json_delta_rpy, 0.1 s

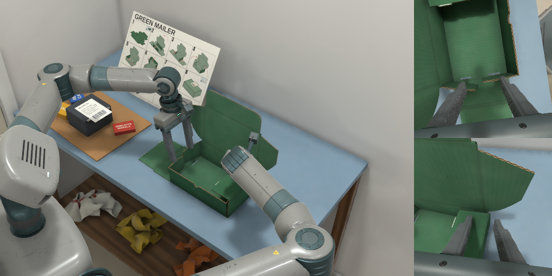R 717 30 92, 54 31 -78, 30 -94 -17, 44. L 620 255 84, 3 -17 -98, -98 -18 0, 71. Base. Camera -82 -721 1237, 47 57 -67, 77 -64 0

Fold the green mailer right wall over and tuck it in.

{"right": {"position": {"x": -0.1, "y": 1.3, "z": -3.0}}, "left": {"position": {"x": -0.1, "y": -0.7, "z": 0.0}, "grip": 0.56}}
